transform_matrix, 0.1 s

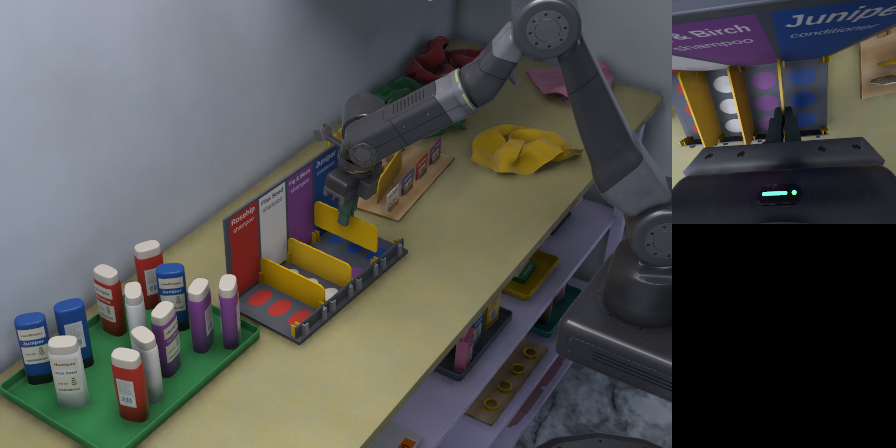R 583 187 101, 17 -1 -99, -6 -100 0, 2. Base. Camera -291 1509 1212, 46 -68 -58, -83 -56 0
matrix: 0.984 -0.063 0.168 0.583 -0.063 -0.998 -0.009 0.187 0.169 -0.001 -0.986 0.101; gripper: 0.002
base: 0.000 0.000 0.000

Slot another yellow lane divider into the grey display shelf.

matrix: 0.984 -0.052 0.170 0.583 -0.052 -0.999 -0.005 0.186 0.170 -0.004 -0.985 0.099; gripper: 0.000
